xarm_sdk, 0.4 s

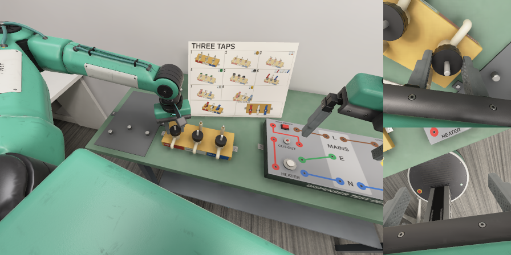R 395 -155 288, 0 0 -100, 0 -100 0, 110. L 418 239 74, 0 0 -100, -60 80 0, 41. Base. Head 25 52. Camera 122 32 545, 55 26 -79, 43 -90 0
right.set_servo_cartesian([395.2, -155.2, 288.1, 180.0, 0.1, 0.0])
right.set_gripper_position(850)
left.set_servo_cartesian([418.2, 239.1, 74.4, 180.0, -0.3, -143.3])
left.set_gripper_position(313)
base.move(0.0, 0.0, 0.0)
head.move(25.2, 52.0)

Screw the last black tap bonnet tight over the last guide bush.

right.set_servo_cartesian([395.1, -155.3, 287.7, 180.0, 0.1, 0.0])
left.set_servo_cartesian([419.1, 239.4, 74.5, 180.0, -0.4, -197.6])
left.set_gripper_position(286)
base.move(0.1, 0.0, 0.0)
